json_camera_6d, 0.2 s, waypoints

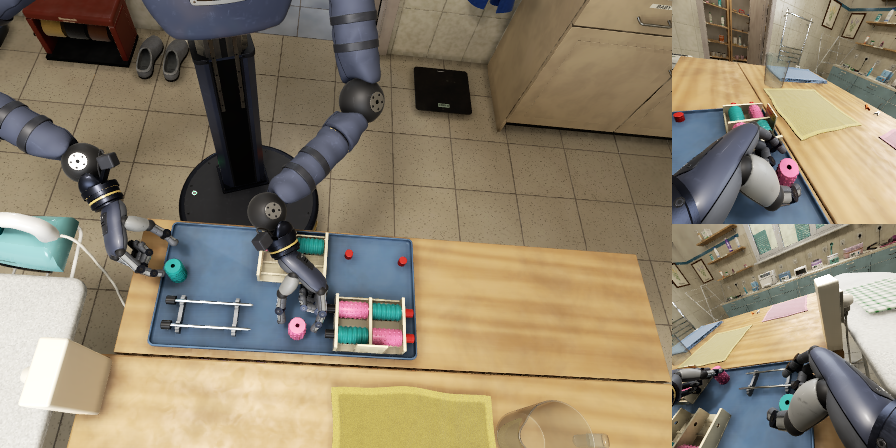R -328 62 862, 74 44 50, -21 87 -45, 32, tips 15 14 124, 15 79 125, 6 44 74, -10 40 66, -21 39 60. L -72 189 871, -23 95 23, -97 -24 1, 32, tips 15 -15 124, 15 -79 126, 6 -44 74, -10 -41 66, -21 -39 59. Camera 937, 10 -44 -89
{"right": {"position": [-0.328, 0.062, 0.862], "rotation": [0.634, -0.225, -0.740, -0.214, 0.868, -0.448], "gripper": 0.032, "thumb": [0.015, 0.014, 0.124], "index": [0.015, 0.079, 0.125], "middle": [0.006, 0.044, 0.074], "ring": [-0.010, 0.040, 0.066], "little": [-0.021, 0.039, 0.060]}, "left": {"position": [-0.072, 0.189, 0.871], "rotation": [-0.066, 0.225, -0.972, -0.972, -0.235, 0.012], "gripper": 0.032, "thumb": [0.015, -0.015, 0.124], "index": [0.015, -0.079, 0.126], "middle": [0.006, -0.044, 0.074], "ring": [-0.010, -0.041, 0.066], "little": [-0.021, -0.039, 0.059]}}

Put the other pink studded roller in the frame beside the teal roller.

{"right": {"position": [-0.328, 0.063, 0.862], "rotation": [0.636, -0.223, -0.739, -0.216, 0.868, -0.448], "gripper": 0.032, "thumb": [0.015, 0.014, 0.124], "index": [0.015, 0.079, 0.125], "middle": [0.006, 0.044, 0.074], "ring": [-0.010, 0.040, 0.066], "little": [-0.022, 0.039, 0.061]}, "left": {"position": [-0.075, 0.202, 0.897], "rotation": [-0.069, 0.223, -0.972, -0.971, -0.239, 0.014], "gripper": 0.032, "thumb": [0.015, -0.015, 0.124], "index": [0.015, -0.079, 0.126], "middle": [0.006, -0.044, 0.074], "ring": [-0.010, -0.041, 0.066], "little": [-0.021, -0.039, 0.059]}}
